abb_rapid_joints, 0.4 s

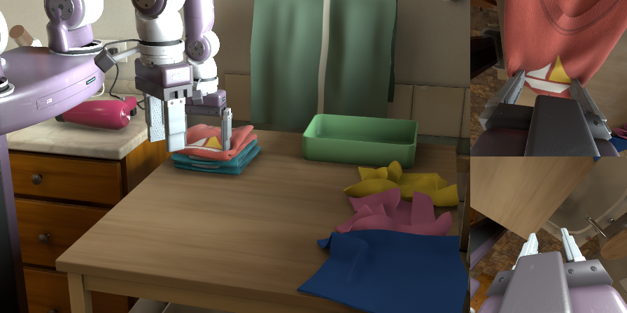R joints 11 20 19 95 0 46 -62, 457 -268 1040, 0 0 -100, 77 -64 0, 49. L joints -2 42 11 124 1 3 91, 366 179 875, 0 0 -100, 100 0 0, 93. Torso joints 755. Base. Camera 850 -1221 1383, -26 90 -34, 96 28 -1
T_ROB_R: MoveAbsJ [11.4,20.3,19.1,94.5,0.3,45.8,-61.7], vmax, fine, tool0;
T_ROB_R: g_MoveTo 49.0;
T_ROB_L: MoveAbsJ [-1.8,41.6,10.7,124.1,1.1,3.5,90.7], vmax, fine, tool0;
T_ROB_L: g_MoveTo 93.1;
Set_torso [754.7];
Set_base [0.0,0.0,0.0];

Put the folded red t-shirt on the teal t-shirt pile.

T_ROB_R: MoveAbsJ [11.3,20.3,19.1,94.6,0.3,45.7,-61.7], vmax, fine, tool0;
T_ROB_L: MoveAbsJ [-1.7,37.0,9.2,126.1,0.3,7.5,91.4], vmax, fine, tool0;
T_ROB_L: g_MoveTo 93.5;
Set_base [0.1,0.0,0.0];
